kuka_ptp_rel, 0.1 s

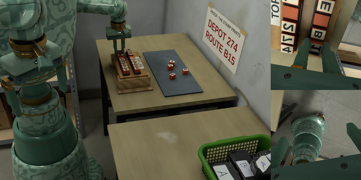R joints 102 46 -99 115 -118 103 -144, 411 -193 355, 0 0 -100, 0 -100 0, 110. L joints -46 -1 44 129 64 -106 -35, 57 430 95, 2 2 -100, -59 -81 -3, 23. Torso joints 430. Base. Camera 906 -446 760, -52 61 -59, 75 66 2

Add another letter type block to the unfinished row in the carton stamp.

L: PTP_REL {A1 0.13, A2 -0.04, A3 -0.15, A4 -0.46, A5 -0.42, A6 0.51, A7 -0.39}
L: GRIP(0.0)
